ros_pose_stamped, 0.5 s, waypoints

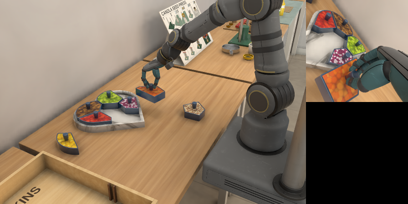R 494 -43 923, 0 -2 -100, 99 17 0, 11, tips 13 28 104, 20 51 105, 5 51 105. Base. Camera -75 826 1467, 47 -72 -51, -85 -53 -2
pose: {position: {x: 0.4938, y: -0.0432, z: 0.9226}, orientation: {x: 0.643, y: 0.765, z: -0.006, w: 0.006}}
gripper: {position: 0.0107}
thumb: {thumb_x: 0.0131, thumb_y: 0.0276, thumb_z: 0.1043}
index: {index_x: 0.0201, index_y: 0.0509, index_z: 0.1052}
middle: {middle_x: 0.0048, middle_y: 0.0508, middle_z: 0.1054}
base: {forward: 0.0000, left: 0.0000, turn_left: 0.000}

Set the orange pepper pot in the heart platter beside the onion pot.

pose: {position: {x: 0.5252, y: 0.0476, z: 0.9226}, orientation: {x: 0.287, y: 0.958, z: 0.010, w: 0.004}}
gripper: {position: 0.0000}
thumb: {thumb_x: 0.0139, thumb_y: 0.0369, thumb_z: 0.1017}
index: {index_x: 0.0193, index_y: 0.0468, index_z: 0.1042}
middle: {middle_x: 0.0051, middle_y: 0.0461, middle_z: 0.1032}
base: {forward: -0.0007, left: -0.0009, turn_left: 0.000}
